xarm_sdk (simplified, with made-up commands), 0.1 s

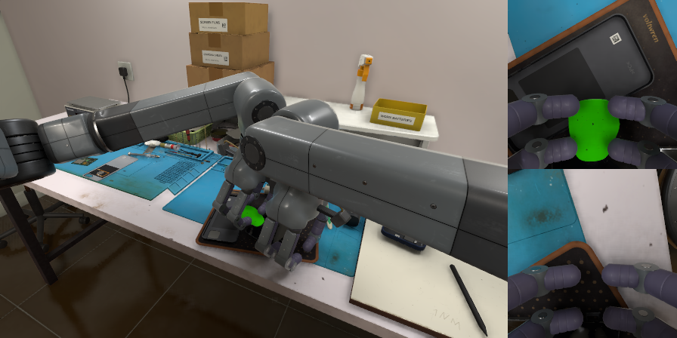R 545 190 6, 5 3 -100, -99 -11 -5, 17, tips 22 -19 156, 22 18 156, -22 19 156, -22 -19 156. L 546 327 15, -1 12 -99, 99 10 0, 24, tips 22 22 155, 22 -21 155, -22 -23 156, -22 24 156. Camera 219 -45 422, 59 63 -50, 73 -68 1
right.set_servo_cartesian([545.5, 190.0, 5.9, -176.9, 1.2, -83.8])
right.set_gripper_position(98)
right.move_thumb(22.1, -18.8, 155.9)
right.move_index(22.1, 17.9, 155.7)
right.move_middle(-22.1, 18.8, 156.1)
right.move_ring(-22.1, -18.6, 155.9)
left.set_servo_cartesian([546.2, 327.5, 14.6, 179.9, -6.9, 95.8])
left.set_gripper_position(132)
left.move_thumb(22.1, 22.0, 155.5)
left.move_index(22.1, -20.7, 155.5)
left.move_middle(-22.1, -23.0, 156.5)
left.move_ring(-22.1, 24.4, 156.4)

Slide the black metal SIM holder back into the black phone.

right.set_servo_cartesian([545.6, 190.0, 5.9, -176.9, 1.2, -83.8])
right.set_gripper_position(111)
right.move_thumb(22.0, -19.6, 155.9)
right.move_index(22.1, 19.3, 155.6)
right.move_middle(-22.1, 20.0, 156.1)
right.move_ring(-22.1, -19.6, 156.2)
left.set_servo_cartesian([546.3, 327.6, 14.2, 179.9, -7.0, 95.8])
left.set_gripper_position(49)
left.move_thumb(22.1, 21.1, 153.9)
left.move_index(22.1, -17.2, 154.0)
left.move_middle(-22.1, -16.5, 153.5)
left.move_ring(-22.1, 17.1, 154.0)
